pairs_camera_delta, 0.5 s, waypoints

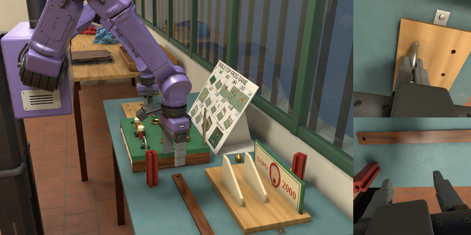R -8 105 1002, -1 92 39, 43 35 -83, 69. L -132 -40 1660, -1 92 39, -96 10 -25, 8. Base. Camera 653, 0 -92 -38

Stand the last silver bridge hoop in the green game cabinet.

R: position x=+0 y=+0 z=+0 grip=-1 | L: position x=-2 y=-39 z=-29 rotation rx=-0.1 ry=+0.2 rz=-0.3 grip=-8 | base forward=-1 left=+0 turn_left=+0.0
